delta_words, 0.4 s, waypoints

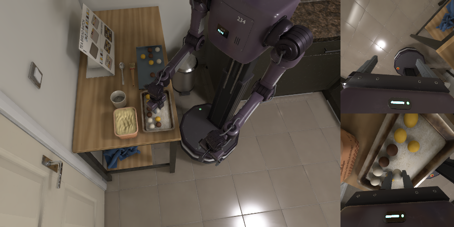R -71 1157 671, -1 100 0, 69 1 72, 27. L 201 1103 373, 1 100 0, -68 0 73, 110. Base. Camera 2014, 1 87 49, 100 -1 0

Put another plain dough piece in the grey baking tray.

R right 2 down 30 away 2 cw 4 close 2 L right 0
